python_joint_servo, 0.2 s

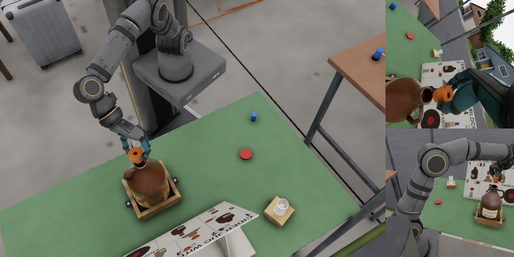R joints 60 22 -12 78 50 72 -115, 348 -406 291, 20 -28 -94, 90 44 6, 34, tips 13 15 104, 18 61 105, 3 61 105. Torso joints 457. Base. Camera 788 -576 1066, -41 36 -84, 71 70 -5
arm.servo_j([1.046, 0.388, -0.201, 1.369, 0.867, 1.252, -2.011])
arm.gripper.move(0.034)
arm.move_thumb(0.013, 0.015, 0.104)
arm.move_index(0.018, 0.061, 0.105)
arm.move_middle(0.003, 0.061, 0.105)
torso.move(0.457)
base.move(0.000, 0.000, 0.000)

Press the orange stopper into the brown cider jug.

arm.servo_j([1.046, 0.392, -0.195, 1.445, 0.880, 1.201, -2.066])
arm.gripper.move(0.019)
arm.move_thumb(0.014, 0.034, 0.099)
arm.move_index(0.017, 0.048, 0.102)
arm.move_middle(0.004, 0.055, 0.103)
